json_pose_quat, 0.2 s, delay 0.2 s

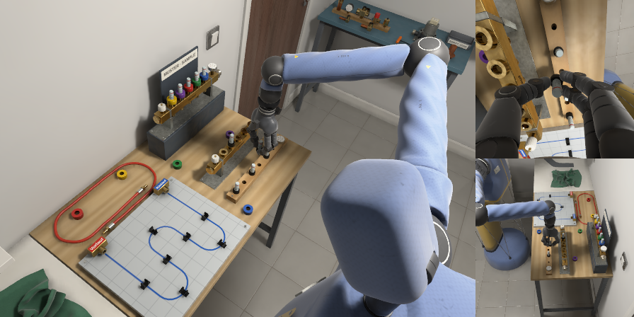R 678 -471 117, 0 0 -100, -100 1 0, 13, tips 0 -18 176, 15 18 177, -15 17 178. Camera 85 301 1118, 45 -49 -75, -67 -74 9
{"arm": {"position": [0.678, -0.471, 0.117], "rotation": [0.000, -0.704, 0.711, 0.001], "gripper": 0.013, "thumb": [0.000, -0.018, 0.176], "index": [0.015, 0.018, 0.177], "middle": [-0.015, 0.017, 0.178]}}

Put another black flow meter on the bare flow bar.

{"arm": {"position": [0.712, -0.477, 0.140], "rotation": [-0.002, -0.910, 0.414, 0.001], "gripper": 0.000, "thumb": [0.000, 0.004, 0.166], "index": [0.015, 0.001, 0.170], "middle": [-0.015, 0.001, 0.171]}}
